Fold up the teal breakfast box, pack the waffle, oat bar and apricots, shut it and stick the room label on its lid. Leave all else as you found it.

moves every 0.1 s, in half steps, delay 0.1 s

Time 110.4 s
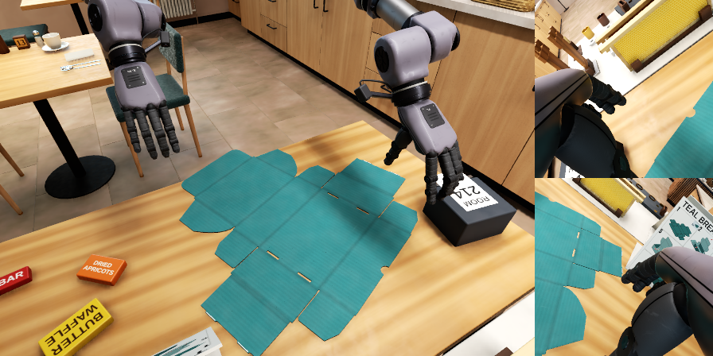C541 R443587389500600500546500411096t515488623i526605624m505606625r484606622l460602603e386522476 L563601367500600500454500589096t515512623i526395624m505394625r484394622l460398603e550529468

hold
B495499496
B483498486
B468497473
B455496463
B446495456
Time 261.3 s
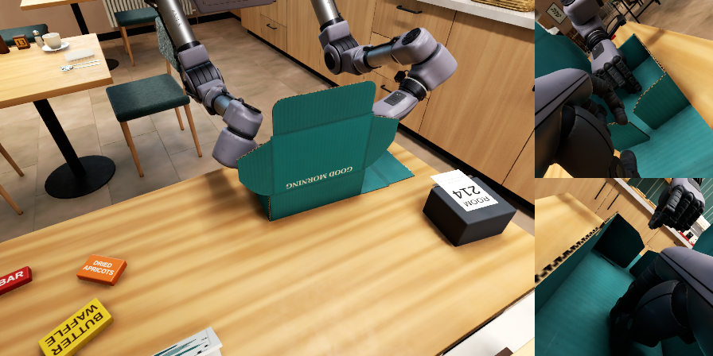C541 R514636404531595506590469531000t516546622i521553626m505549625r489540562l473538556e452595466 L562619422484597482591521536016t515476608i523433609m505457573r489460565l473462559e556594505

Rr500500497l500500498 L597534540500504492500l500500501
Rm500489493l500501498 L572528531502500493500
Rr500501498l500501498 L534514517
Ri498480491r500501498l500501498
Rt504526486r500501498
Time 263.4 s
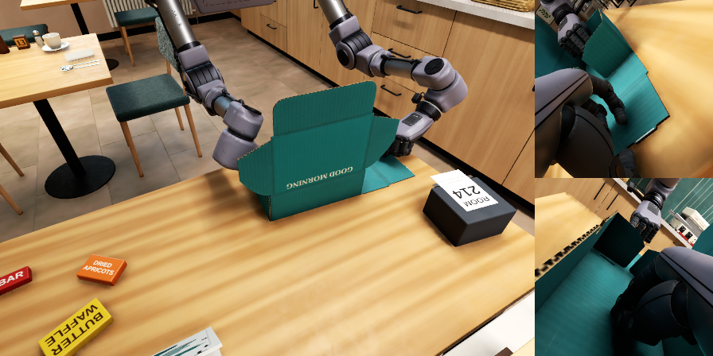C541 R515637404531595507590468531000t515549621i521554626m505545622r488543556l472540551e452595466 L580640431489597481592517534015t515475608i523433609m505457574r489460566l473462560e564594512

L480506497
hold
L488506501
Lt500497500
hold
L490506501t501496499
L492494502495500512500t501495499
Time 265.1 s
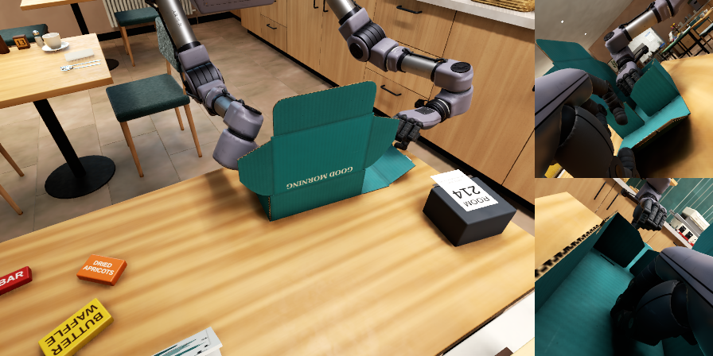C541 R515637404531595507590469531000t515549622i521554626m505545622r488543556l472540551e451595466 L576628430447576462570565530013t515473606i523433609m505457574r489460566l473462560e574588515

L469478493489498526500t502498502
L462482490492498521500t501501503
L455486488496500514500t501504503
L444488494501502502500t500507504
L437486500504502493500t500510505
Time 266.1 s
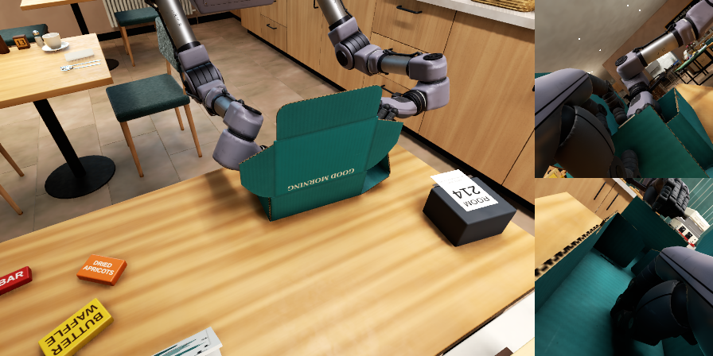C541 R515637404531595507590468531000t515549621i521554626m505545622r488543556l472540551e452595466 L554614424440570461565571527017t516476610i523433609m505457574r489460566l473462560e564597519

L438476481504502486500
L436486479506502486500t500499499
L436496479506504486500t500498499
L436504479505504488500
L438508481503502491500
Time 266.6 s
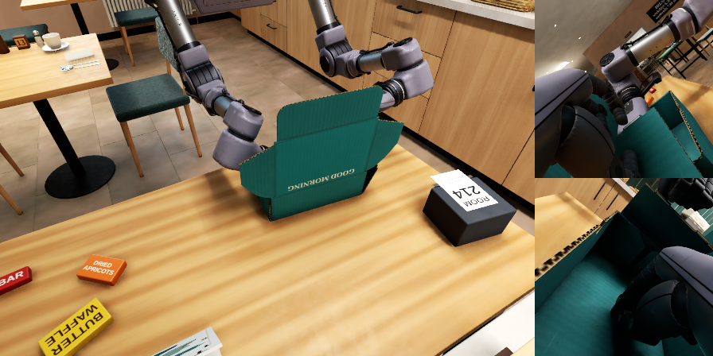C541 R515637404531595507590468531000t515549621i521554626m505545622r488543556l472540551e452595466 L537609418449579466575560528016t516476609i523433609m505457574r489460566l473462560e549600511

L464506490502500493500t500499500
L494502500501500498500
L534496515499500504500
L564492527497498509500
L583488534495498512500
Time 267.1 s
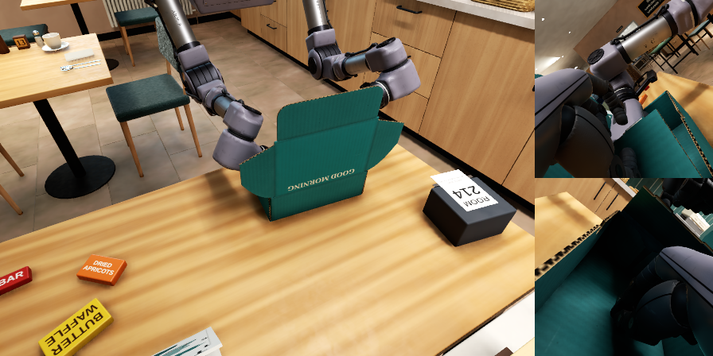C541 R515637404531595507590468531000t515549621i521554626m505546622r488543556l472540551e452595466 L531609416452581468577557528014t516474608i523433609m505457574r489460566l473462560e543600508

L585490533497498511500
L581494533497498509500
L581502534497500505500
L581508533501502502500
L580508531502502499500
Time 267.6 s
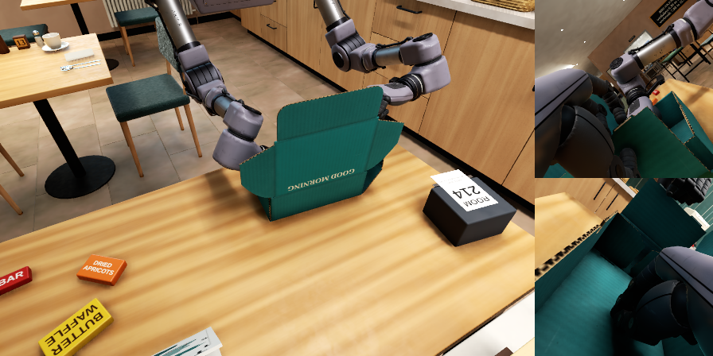C541 R515637404531595507590468531000t515549621i521554626m505545622r488543556l472540551e452595466 L552607424446576464572564528015t516474609i523433609m505457574r489460566l473462560e563596517

L578500531502502493500
L571490529505502488500
L546492520
L517496509503500495500
hold
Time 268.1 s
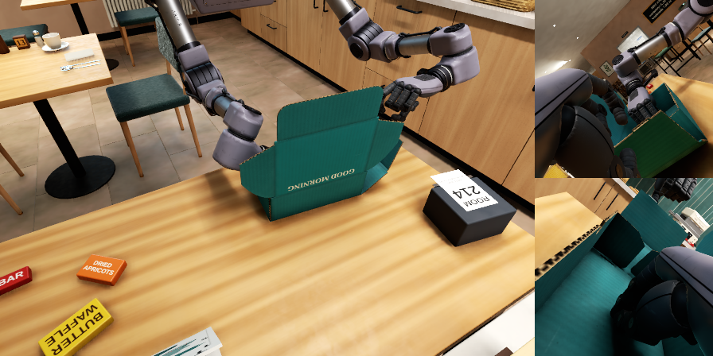C541 R515637404531595507590468531000t515549621i521554626m505545622r488543556l472540551e452595466 L571606430449580467575560528015t516474609i523433609m505457574r489460566l473462560e575590520

hold
L501502504500500500500
hold
Lt500501501i500499502m500500501
Lt499506508i501491511m500499512
Lt499520515i502477516m500485535
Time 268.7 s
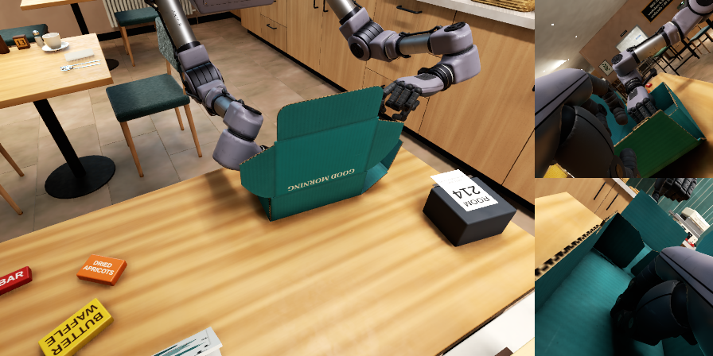C541 R515637404531595507590468531000t515549621i521554626m505545622r488543556l472540551e452595466 L571606431450580467576559528016t516475609i523432611m505457575r489460566l473462560e575590520

Lt500529513i503470512m500463546
Lt500530506i502475503m500443536
Li501488499m500454516
Rt504525485 Li501494499m500472502
Rt504524485i498480491m500490494
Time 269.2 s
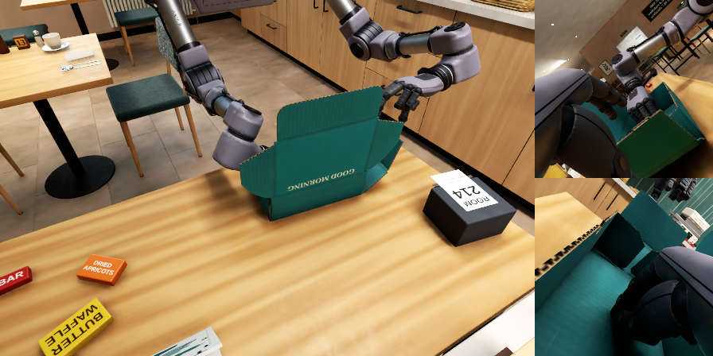C541 R515637404531595507590468531000t515549621i521554626m505545622r488543556l472540551e452595466 L571606431450580467576559528096t515511623i526397625m505400626r489460566l473462560e575590520

Lt500501500
hold
L506504505499500502500t500493501i500503500m500503500
L514508506495498506500t500489501i499506500m500506500
L522512510494498508500t500487501i499508500m500509500
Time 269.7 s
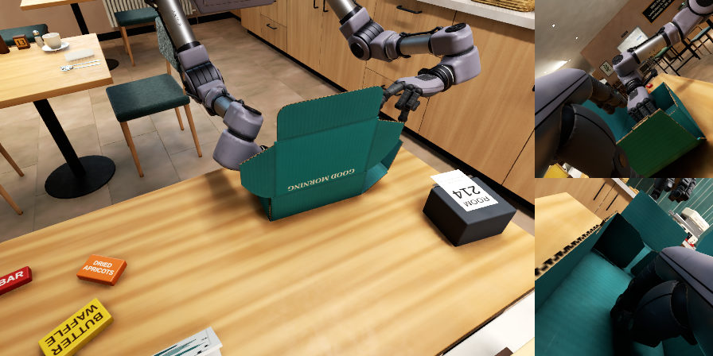C541 R515637404531595507590468531000t515548621i521553626m505545622r488543556l472540551e452595466 L571607431449579466575560528096t515509624i525399626m505396625r489460566l473462560e576589520

Rt504525486i498480491 L525516514493496511500t500490501i499508499m500510500
Rt504526486i498479491m500490494 L527516513493496511500i499508499m500511500
L526514511493496511500i499509500m500511500
L526514509493496511500t500499498i499510500m500511500
Ri498479490m500489493 L524518512493496511500t500495499i499505500m500510500
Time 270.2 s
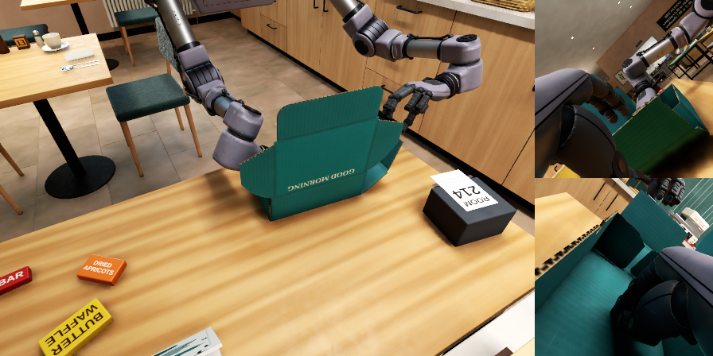C541 R515637404531595507590468531000t515549621i521553626m505545622r488543556l472540551e452595466 L578610432443571459568569525069t515496625i524413625m505412625r489460566l473462560e579588522

L524520512492496509500t500492500i500505500m500505500
L522524510494496508500t500499500i500502500m500501500
L517528509495498506500t501487499i499509499m500507498r500500499l500500499
L508530506497498503500t500499500i500501500m500502500r500500501l500501500
L503532503t500497500r500500501
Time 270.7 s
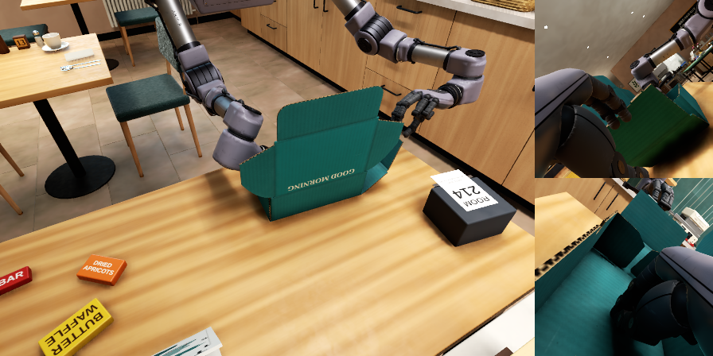C541 R515637404531595507590468531000t515549622i521553626m505545622r488543556l472540551e452595466 L583616434439564453562575523048t515486624i523423625m505422624r489460565l473462559e580586521

L499532502500500500500
L494530502i500499500m500499500l500499500
L492530500501500498500
L484522496503502497500t500502500i500498500m500497500
L463500488506504498500
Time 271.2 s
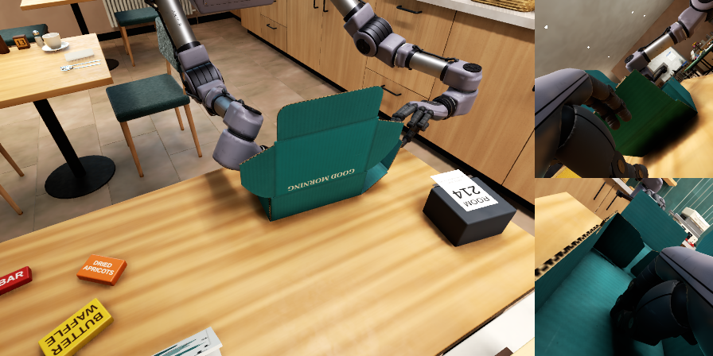C541 R515637404531595507590468531000t515549622i521553626m505545622r488543556l472540551e452595466 L581624434440564453562575523051t515487625i523420625m505421625r489460566l473462560e579585517

L442480480506506500500i500498500m500497500
L433474478507508502500t500504500i500496500m500496500
L431474477506508505500t500502500i500498500m500498500
L430476475501508512500t500505500i500495500m500495500
L431480477501508516500t500502500i500498500m500498500
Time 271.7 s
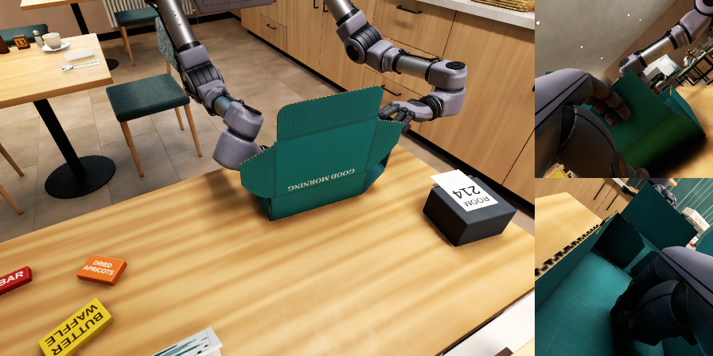C541 R515637404531595507590468531000t515549622i521553626m505545622r488543556l472540551e452595466 L565619427435565460562575523059t515490625i524416625m505416625r489460566l473462560e572591516

L437486479498506515500t500505500i501494500m500495500
L438492481500504513500t500502500i500496500m500498500
L431498479t500503500i501494500m500497500
L431502479505502496500i500497500m500499500
L445506483511504480500
